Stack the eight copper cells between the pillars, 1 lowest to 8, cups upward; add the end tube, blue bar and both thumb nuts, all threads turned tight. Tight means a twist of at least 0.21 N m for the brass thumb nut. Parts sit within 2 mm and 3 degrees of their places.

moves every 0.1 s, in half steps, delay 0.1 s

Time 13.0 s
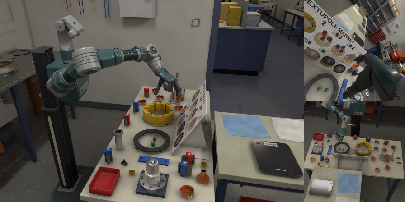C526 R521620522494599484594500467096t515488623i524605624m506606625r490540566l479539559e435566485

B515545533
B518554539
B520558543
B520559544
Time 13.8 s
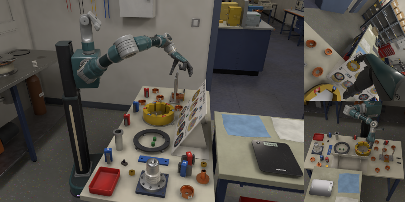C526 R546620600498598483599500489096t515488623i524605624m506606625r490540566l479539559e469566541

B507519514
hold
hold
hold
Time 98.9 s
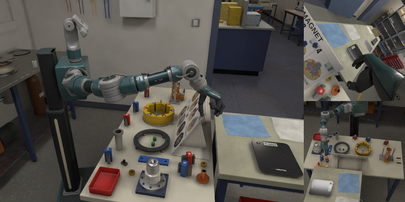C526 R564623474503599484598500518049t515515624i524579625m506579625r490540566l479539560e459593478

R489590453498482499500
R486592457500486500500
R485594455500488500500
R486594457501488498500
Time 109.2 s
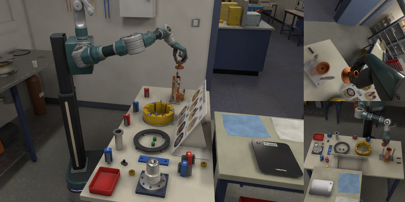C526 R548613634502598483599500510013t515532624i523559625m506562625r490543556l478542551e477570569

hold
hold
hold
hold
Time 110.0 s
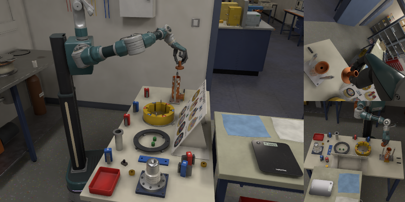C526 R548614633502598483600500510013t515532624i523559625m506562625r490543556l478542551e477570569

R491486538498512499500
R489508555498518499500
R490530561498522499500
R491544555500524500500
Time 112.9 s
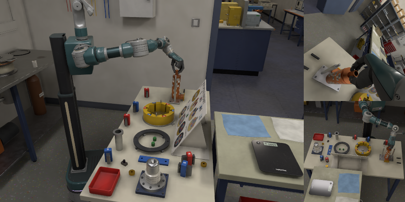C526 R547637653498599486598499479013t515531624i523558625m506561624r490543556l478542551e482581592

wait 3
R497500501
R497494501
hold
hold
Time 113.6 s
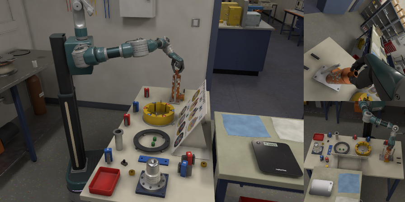C526 R547637653497599486598500479013t515531624i523558625m506561624r490543556l478542551e482581592

hold
R496500502
R496504502
R496508502
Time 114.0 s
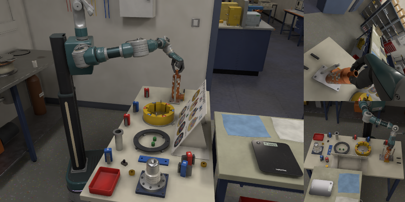C526 R547637653497599486598500479013t515531624i523558625m506561624r490543556l478542551e482580592

R497508501
R497508501
hold
hold
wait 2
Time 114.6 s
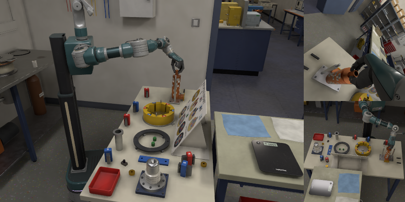C526 R547637653498599486598499479013t514531624i523558625m506561624r490543556l478542551e482581592

R497500501
R497492501
Re499492504
R496494502
hold
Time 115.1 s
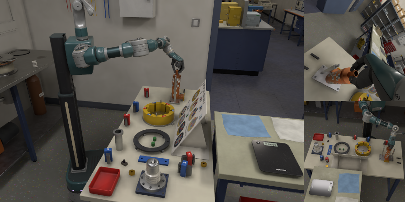C526 R547636653497599486598500479013t514531624i523558625m506561624r490543556l478542551e482580592

hold
R496500502
R496504502
R498506503
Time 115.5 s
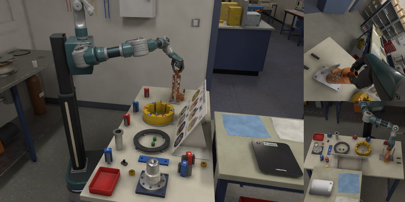C526 R547637653497599486598500479013t514532624i523558625m506561625r490543556l478542551e482580592

R497506501
hold
hold
hold
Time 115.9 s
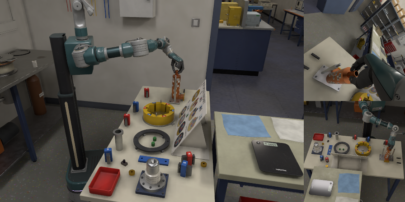C526 R547637653497599486598500479013t514532624i523558625m506561625r490543556l478542551e482580592

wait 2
R499494502
R499488502
hold
R496490502
hold
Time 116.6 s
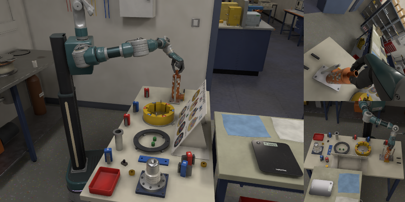C526 R547637653497599486598500479013t514532624i523558625m506562625r490543556l478542551e482580593

hold
R497502501502500497500
R497506498506500495500
R497508498506500495500
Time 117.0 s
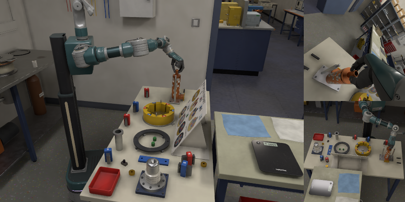C526 R547637653498599487598499479013t514532624i523558625m506562625r490543556l478542551e482580592

R498508499
hold
hold
hold
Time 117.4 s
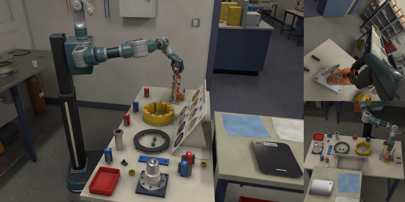C526 R547637653500599490598498479013t514532624i523558625m506561625r490543556l478542551e482581590

hold
Rt502518494
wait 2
R497504501t501509497i499497499m500494497
Rt499500500i500499500m500499500
Rt500499500i500501500m500501500
R497500501t500499500i500502500m500502500
R497484501t500499500i500503500m500503500
R497470498t500498500i500503500m500503500
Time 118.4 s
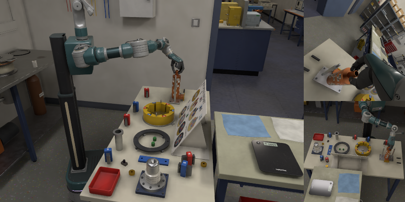C526 R547638653500599489598498479018t514529624i523560625m506563625r490543556l478542551e482581590

R494474481500504500500t500492500i500511500m500508500r500499504l500499501
R488490460500510500500t501485500i500516501m500513501r500499503l501498505
R483506433500518500500t501482500i500519500m500517500r500498507l500499504e497494452
R481516411500524500500t501488500i500514500m500513500r500499504l500499503e492496434
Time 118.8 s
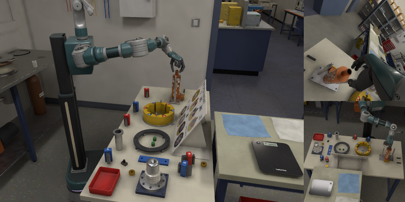C526 R545634647500599490597498474040t514518624i524573625m506574625r490542559l479540554e482579586

R477522399500526500500l500500502e491504426
R476526398500526500500m500503500r500500502e487510423
R477528399501528498500l500500502e483508425
R477526399501528498500r500500502
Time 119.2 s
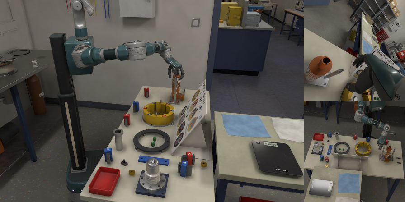C526 R541639625498600491590498456059t515509624i524584625m506584625r490541563l478540557e480579570

R477526399500528500500r500500502l500500502
R477528399502528501500
R477526399500528500500r500500502l501500501
R476524398501528498500e470512438
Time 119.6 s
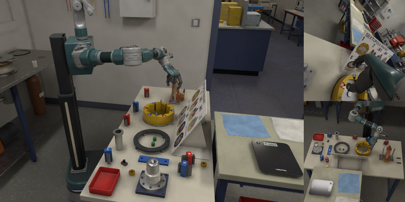C526 R536645603497600493579498438059t515509624i524584625m506584625r490541565l478540559e475582555

R476526398501528498500l501499501e466510437
R476526398501530498500e465514442
R476526398500530500500e464514446
R477526399501530498500
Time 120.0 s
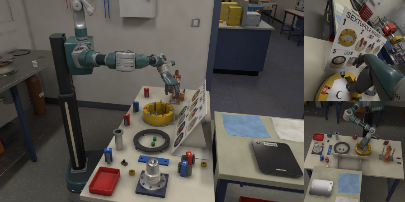C526 R531651581496600495564498423059t515509624i524584625m506584625r490541566l479539560e467584541

R477524399501530498500
R476526398501530498500
R476524398499530497500
R474526400499530497500e460510463
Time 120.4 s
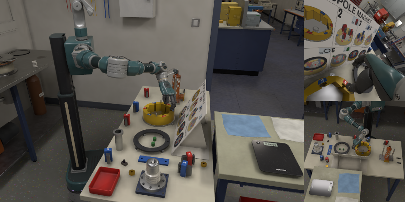C526 R526657559497600497545499411059t515509624i524584625m506584625r490541566l479539560e458588530

R474526400499528497500
R476524398501526498500
R476524398500526500500
R474524400498526499500
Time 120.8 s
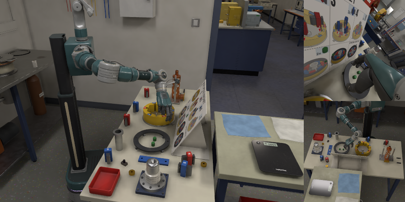C526 R521663537497600499526500403059t515509624i524584625m506584625r490541566l479539560e448591522

R474524400499526497500e467510477
R474524400499524497500e468506480
R474524400499524497500e473506483
R474526400498524499500
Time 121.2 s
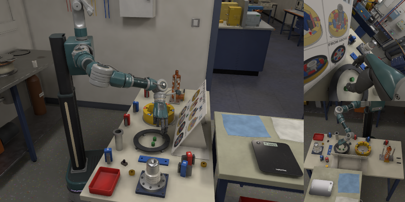C526 R515669515498600499507499400059t515509624i524584625m506584625r490541566l479539560e440593516

R474526400498524499500
R473526401499522497500
R475526403499522497500
R476528411499520497500
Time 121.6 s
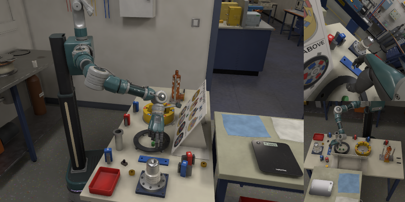C526 R510675493499600500490500401059t515509624i524584625m506584625r490541566l479539560e435595514

R482524434500516500500
R488518458500510500500
R494510484498504499500
R497502498
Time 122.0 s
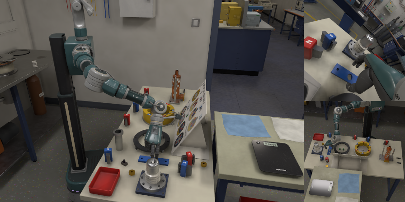C526 R507680480500600500479500402059t515509624i524584625m506584625r490541566l479539560e436597514

hold
hold
hold
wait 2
R499514502
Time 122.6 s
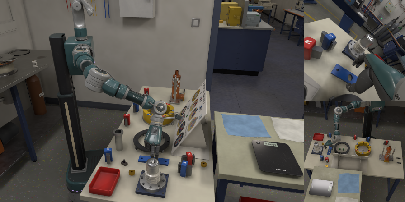C526 R507680480500600499479499402059t515509624i524584625m506584625r490541566l479539560e436598514

R499530502
R499536502e521510512
R498532503e521508512
R498520503501498498500
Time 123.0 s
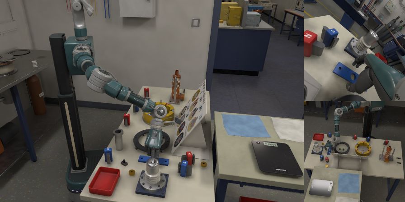C526 R507686480500600499479499402059t515509624i524584625m506584625r490541566l479539560e438599515

R496510502
R496502502500500500500
hold
hold
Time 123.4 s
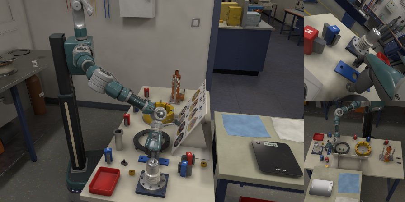C526 R507689480500600500480500402059t515509624i524584625m506584625r490541566l479539560e440600516

hold
Rt500506500i500495500m500495500
R497502501
R497504501i500495500m500495500
R498504503t500504500i500495500m500495500
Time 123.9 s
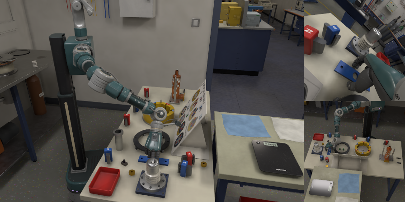C526 R507689480500600500480500402051t515514624i524580625m506580625r490541566l479539560e440600516

R497498501t500504500i500495500m500495500
R497498501t500504500i500495500m500495500
Rt500504500i500495500m500495500
Rt500504500i500495500m500495500
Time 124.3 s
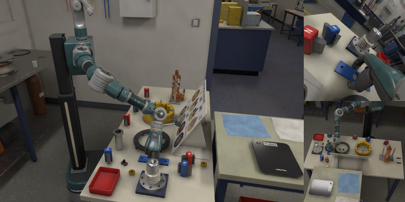C526 R507689480500600500480500402042t515517624i524574625m506574625r490541566l479539560e440600516

Rt500504500i500496500m500495500
Rt500501500i500495500m500495500
Rt500506499i500498499m500498499r500500499
R498498503t501514498i499495499m500495498r500500497l500500498
Rt502522495i499493498m500493497
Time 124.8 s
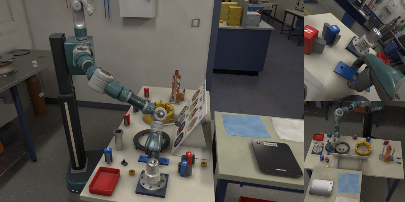C526 R507689480500600500480500402037t515518624i524570625m506570625r490541566l479539560e440600516

Ri499492498m500492497r500500497l501500497
Rt501521495i499489498m500490497r500500497l501501497
Rt501520496
Rr500500497l500500498
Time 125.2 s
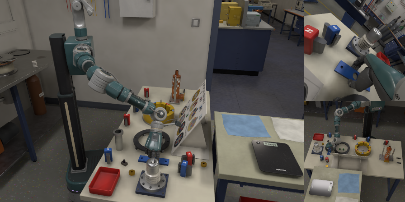C526 R507689480500600500480500402035t515521624i524570625m507571625r490541562l479539556e440600516

Rr500500497l500500498
hold
R498492503r500501497l500501498
R498474506500498500500
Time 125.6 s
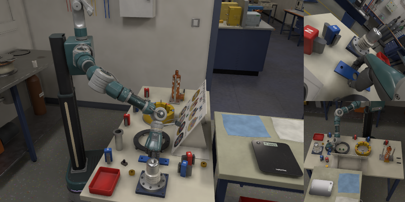C526 R507689480500600500480500402035t515520624i524570626m507570625r491540559l479540554e440600516

R500452514500494500500
R502430536500486500500r499501498l500501499
R505422559500480500500
R510426580500474500500
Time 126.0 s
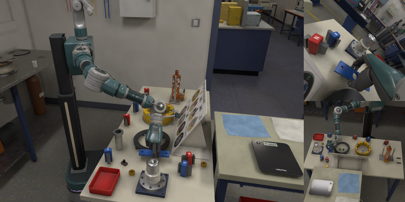C526 R508678485500600500487500401035t515520624i524570626m507570625r490542557l479541552e435597514

R515438591500472500500
R518448597500472500500
R518454600502472501500
R520454601502472501500
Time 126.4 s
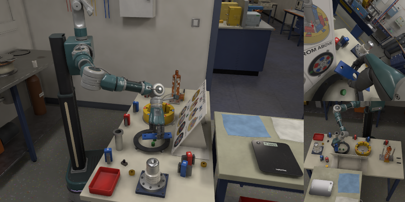C526 R512666504500600499507499400035t515520624i524570626m507570625r490542556l478541552e431594512

R520456601500474500500
R520460601500476500500
R522460602502476501500
R522460602502476501500
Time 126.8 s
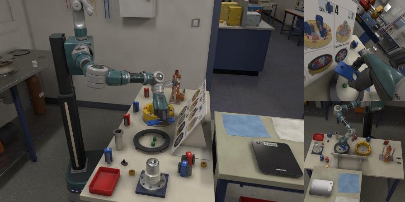C526 R517657525500600499526499404035t515520624i524570626m507570625r490542556l478541552e436593514

R522460602500478500500e544472528
R522462602500478500500e548466533
R523460604500476500500
R523462601502476501500
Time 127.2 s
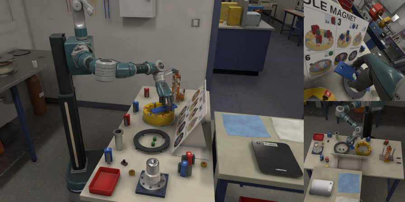C526 R523649547500600499542499409035t515520624i524570626m507570625r490542556l478541552e445588520

R523462601502476501500
R522462602500476500500t503520495r500501499l500501499
R521462604500476500500e546476549
R523462604501476498500e542474548
